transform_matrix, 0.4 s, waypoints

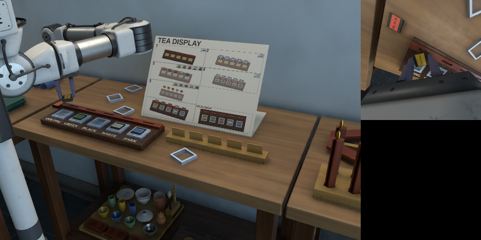R 566 284 884, 0 0 -100, 76 -65 1, 36. Base. Camera -128 -781 1377, 70 54 -46, 59 -80 -4
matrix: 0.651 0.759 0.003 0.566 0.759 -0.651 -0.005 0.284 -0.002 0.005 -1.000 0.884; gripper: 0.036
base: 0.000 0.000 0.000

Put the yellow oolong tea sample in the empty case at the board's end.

matrix: 0.133 0.991 -0.002 0.530 0.991 -0.133 0.001 0.269 0.001 -0.002 -1.000 0.876; gripper: 0.027
